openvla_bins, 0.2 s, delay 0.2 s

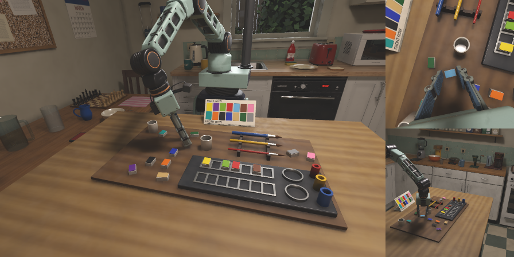R -29 30 701, 37 78 50, 24 43 -87, 42. Base. Camera 383, -4 -89 -45

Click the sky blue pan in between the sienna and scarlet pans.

128 128 128 128 128 128 4 128 128 128
